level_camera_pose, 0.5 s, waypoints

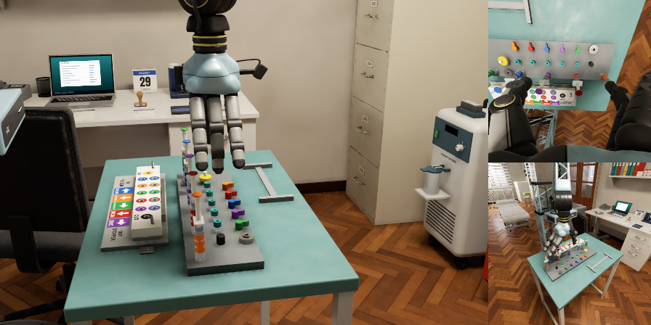R -61 286 883, 0 100 0, 16 0 -99, 141, tips 0 -84 176, 30 125 157, 0 80 179, -30 124 157. Camera 466, 0 34 94, 100 1 0
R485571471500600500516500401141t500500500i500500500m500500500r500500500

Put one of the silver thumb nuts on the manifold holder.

R487571468500600500547500412108t500514500i500499500m500480500
